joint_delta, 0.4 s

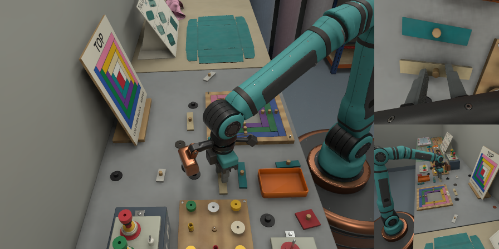R joints -30 5 109 0 66 9, 597 314 22, 0 0 -100, -37 93 0, 30. Camera 638 907 767, 7 -74 -67, -100 -3 -6

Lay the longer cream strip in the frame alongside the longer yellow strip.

R501500501500500500470
